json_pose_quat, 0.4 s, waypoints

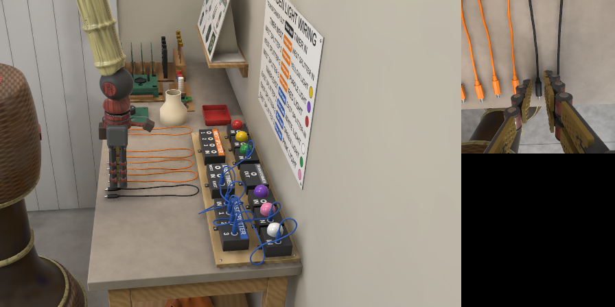R 387 -310 41, -5 1 -100, -19 -98 0, 19. Base. Camera 234 -1509 831, 32 80 -51, 94 -34 5
{"arm": {"position": [0.387, -0.310, 0.041], "rotation": [0.002, -0.995, 0.098, 0.024], "gripper": 0.019}, "base": [0.000, 0.000, 0.000]}

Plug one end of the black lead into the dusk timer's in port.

{"arm": {"position": [0.387, -0.310, 0.015], "rotation": [0.001, -0.995, 0.097, 0.022]}, "base": [0.001, 0.001, 0.000]}
